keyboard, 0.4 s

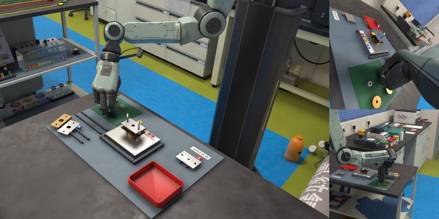R -144 613 899, 0 100 0, -14 0 -99, 7, tips 19 42 149, 31 67 150, 8 70 150, -14 51 67. Base. Camera 641, 4 56 83, 100 -8 0

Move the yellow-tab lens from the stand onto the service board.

> d3 r32 s4 q1 z32 thumb 0 -15 0 index 0 17 0 middle 0 14 0 ring 0 -1 10
